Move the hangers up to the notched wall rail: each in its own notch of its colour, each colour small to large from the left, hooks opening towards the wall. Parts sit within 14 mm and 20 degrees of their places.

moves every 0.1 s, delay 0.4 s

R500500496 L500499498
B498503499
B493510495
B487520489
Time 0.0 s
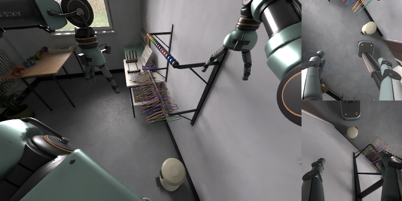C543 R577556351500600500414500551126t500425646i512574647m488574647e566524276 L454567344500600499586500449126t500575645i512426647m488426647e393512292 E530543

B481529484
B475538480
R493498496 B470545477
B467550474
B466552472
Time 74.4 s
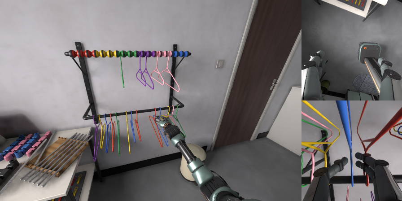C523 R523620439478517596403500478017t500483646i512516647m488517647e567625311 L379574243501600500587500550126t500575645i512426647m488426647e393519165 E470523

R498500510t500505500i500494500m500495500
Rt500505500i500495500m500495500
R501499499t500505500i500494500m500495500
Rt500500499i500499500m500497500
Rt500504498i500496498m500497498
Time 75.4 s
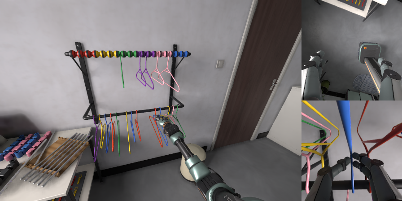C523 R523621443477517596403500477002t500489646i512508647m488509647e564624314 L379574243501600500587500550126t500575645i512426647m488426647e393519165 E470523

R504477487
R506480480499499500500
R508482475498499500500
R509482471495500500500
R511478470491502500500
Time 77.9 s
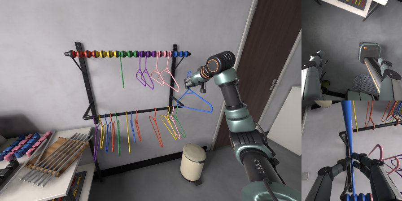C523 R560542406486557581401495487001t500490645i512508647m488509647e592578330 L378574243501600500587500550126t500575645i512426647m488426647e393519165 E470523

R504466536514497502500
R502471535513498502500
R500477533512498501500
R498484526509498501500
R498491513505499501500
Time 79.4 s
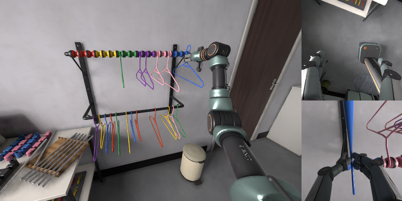C523 R564510441475518595403500475001t500490645i512508647m488509647e572563339 L379574243501600500587500550126t500575645i512426647m488426647e393519165 E470523

R497499512498500500500
R494500524497499500500
R492502522497499500500
R495506515498500500500
R498512508499500500500
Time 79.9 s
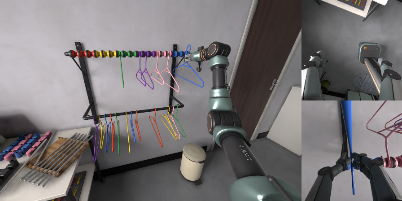C523 R564510441475518595403500475001t500490645i512508647m488509647e572563339 L379574243501600500587500550126t500575645i512426647m488426647e393519165 E470523

R500516505
R500516504
R500513503
R500507500
R500501498500500500500
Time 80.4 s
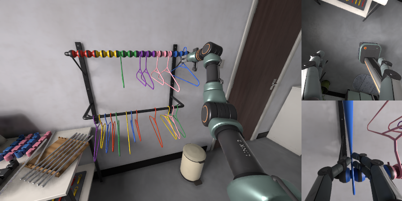C523 R561514451474523594404498473001t500490645i512508647m488509647e566555340 L379574243501600500587500550126t500575645i512426647m488426647e393519165 E470523

hold
hold
Rt500505498i500496498m500496498
Rt500502499i500499499m500499499
Rt500499500i500501500m500501500
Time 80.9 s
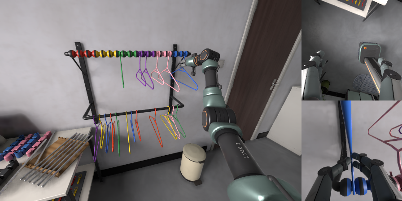C523 R561519453474523594404498474001t500490645i512508647m488509647e567560340 L379574243501600500587500550126t500575645i512426647m488426647e393519165 E470523

Rt500498500i500502500m500502500
Rt500497500i500503500m500503500
Rt500496500i500504500m500504500
Rt500495500i500507500m500505500
Rt500496500i500505500
hold
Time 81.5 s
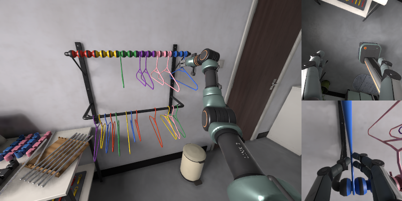C523 R561519453474523594404498474004t500489646i512509647m488510647e567560340 L379574243501600500587500550126t500575645i512426647m488426647e393519165 E470523

hold
hold
hold
R503497491
R505495483
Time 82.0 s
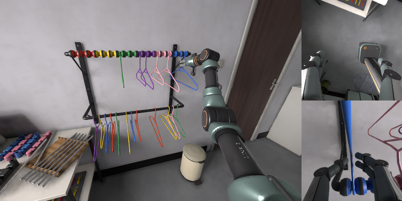C523 R561519453474523594404498473016t500483646i512516647m488516647e567560340 L379574243501600500587500550126t500575645i512426647m488426647e393519165 E470523

R508493475
R509492469499500500500
R506496464496502499500
R502502461493504499500
R498512458491505499500
R494520455489506499500
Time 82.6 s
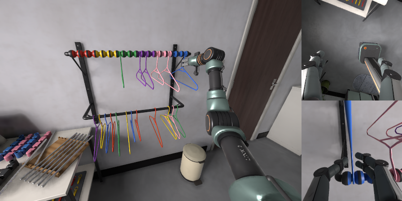C523 R563518446474523594404498474016t500483646i512516647m488516647e571564339 L379574243501600500587500550126t500575645i512426647m488426647e393519165 E470523

R492526455489506499500
R492529457489506499500
R493534460488506499500
R496537465488506499500
R500542473488506499500
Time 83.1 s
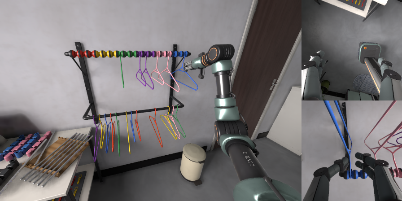C523 R562524423483537591401497483016t500483646i512516647m488516647e580572336 L379574243501600500587500550126t500575645i512426647m488426647e393519165 E470523

R504547482488506500500
R507548497490504500500
R507547511493503500500
R502546522496502500500
R497544529
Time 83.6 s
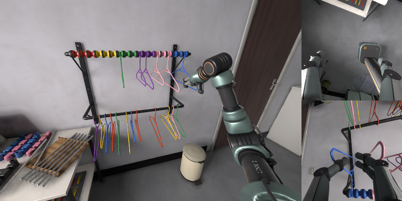C523 R560545404495556583400497496016t500483646i512516647m488516647e592580329 L379574243501600500587500550126t500575645i512426647m488426647e393519165 E470523

R494542531502498500500
R494541531505497500500
R495542530507496500500
R496544528509495500500
R499544527512494500500
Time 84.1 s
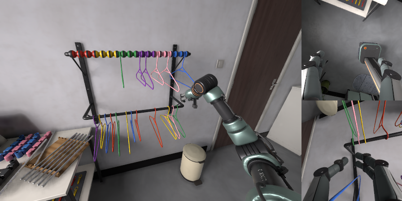C523 R561571414498563578400497500016t500483646i512516647m488516647e599587322 L378574243501600500587500550126t500575645i512426647m488426647e393519165 E470523

R501545526514493500500
R502546525515492501500
R503544524516492501500
R503541524516492502500
R501537524515492502500
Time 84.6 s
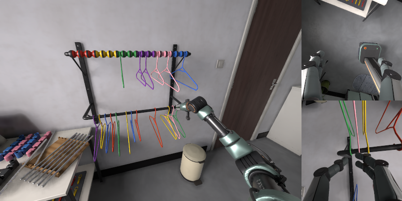C523 R559595431491549587400498491016t500483646i512516647m488516647e599597317 L379574243501600500587500550126t500575645i512426647m488426647e393519165 E470523

R499526521513494502500
R499515517510496502500
R500505509506498501500
hold
hold
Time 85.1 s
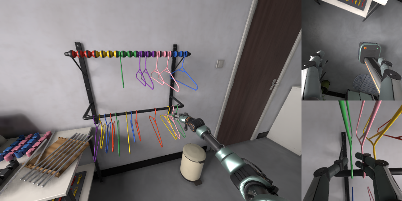C523 R559618445476524594403500476016t500483646i512516647m488516647e594609312 L378574243501600500587500550126t500575645i512426647m488426647e393519165 E470523

hold
R498499507t500505500i500495500m500496500
R496500513i500494500m500495500
R496500510t500506500i500494500m500495500
Rt500506500i500494500m500495500
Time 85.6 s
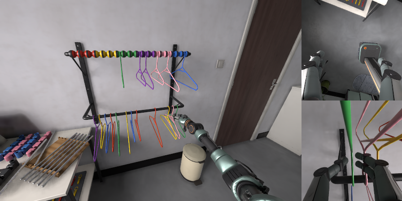C523 R559620448474516595404500473016t500483646i512516647m488516647e588612314 L379574243500600500587500550126t500575645i512426647m488426647e393519165 E470523

Rt500505500i500494500m500495500
Rt500501500i500498500m500495500
Rt500503498i500497498m500498499
Rt500507497i500495497m500496498
R500498499t500509496i500494497
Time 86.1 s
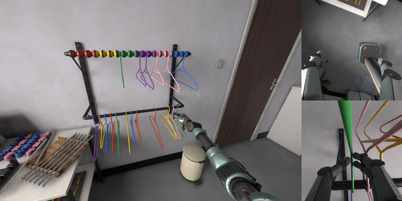C523 R558621452474516595404500473003t500490646i512510648m488510647e583612318 L379574243501600500587500550126t500575645i512426647m488426647e393519165 E470523

R501492498499500500500t500508497i500495498m500496498
R501484495t500507497m500495498
R502478491
R503477487
R506479480499500500500
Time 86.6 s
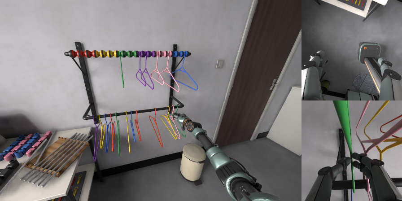C523 R558620452474517595404500473001t500491646i512508647m488509647e583612318 L379574243501600500587500550126t500575645i512426647m488426647e393519165 E470523

R507484475499501500500
R505485474499504499500
R502485476498507499500
R499481472497511498500
R496476465497514497500
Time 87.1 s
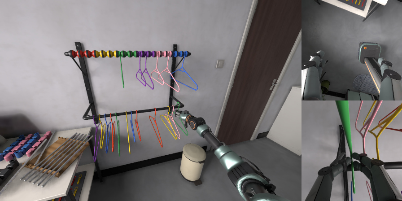C523 R560610445474519595404500474001t500491646i512508647m488509647e592609314 L379574243501600500587500550126t500575645i512426647m488426647e393519165 E470523

R492472459497515498500
R487471456496514498500
R482473455495511499500
R479474457495508500500
R476476460496505500500
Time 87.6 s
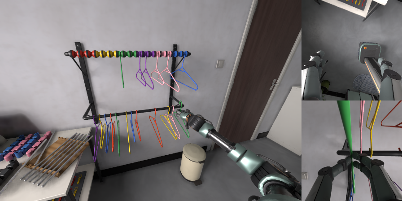C523 R560600429493524597400504492001t500491646i512508647m488509647e606600307 L379574243501600500587500550126t500575645i512426647m488426647e393519165 E470523

R472475462497503500500
R469474466498501500500
R466472469499499500500
R465470474500497500500
R463467475501496501500
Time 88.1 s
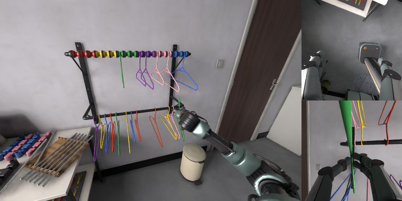C523 R549586406509530595400506508001t500491646i512508647m488509647e604601309 L378574243500600500587500550126t500575645i512426647m488426647e393519165 E470523

R464466478502496501500
R464465481502495501500
R465465484502495501500
R464465487502495501500
R463465492502495501500
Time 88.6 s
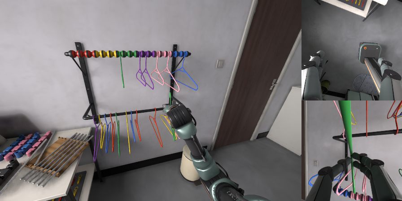C523 R530570391505531595400505504001t500491646i512508647m488509647e568620317 L379574243500600500587500550126t500575645i512426647m488426647e393519165 E470523

R461465497502494501500
R461467503502494501500
R462467508502494501500m500494497
R463467513501494501500
R465467517501495502500
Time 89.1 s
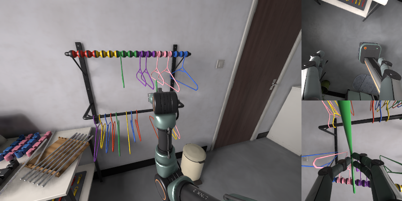C523 R509551385495528596400503494001t500491646i512508647m488509647e522614316 L379574243500600500587500550126t500575645i512426647m488426647e393519165 E470523

R469466521502495502500
R473465524503495501500
R476463528503495501500
R479465531503496502500
R481467534503496502500
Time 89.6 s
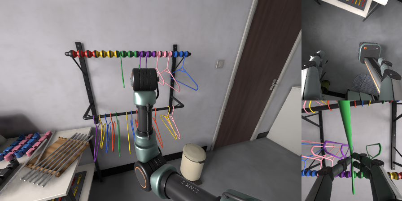C523 R490535391486526596401501485001t500491646i512509647m488509646e504597317 L379574243501600500587500550126t500575645i512426647m488426647e393519165 E470523

R484472534502496502500
R488478532502496502500
R493484527502497501500
R498492515
hold
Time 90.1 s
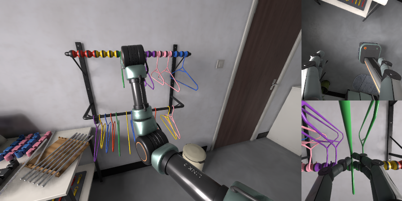C523 R474515409478521595403500477001t500491646i512509647m488509646e504577325 L379574243501600500587500550126t500575645i512426647m488426647e393519165 E470523

hold
hold
R502499500
hold
R501500506
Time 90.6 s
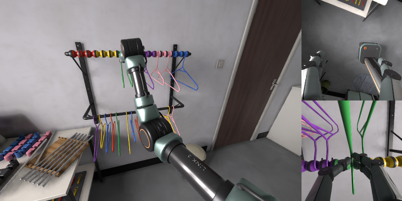C523 R471509418474519595403500474001t500491646i512509647m488509646e508566328 L379574243501600500587500550126t500575645i512426647m488426647e393519165 E470523

R498501517499500500500
R497504522
R498506518499501500500
R499510513
R499514508
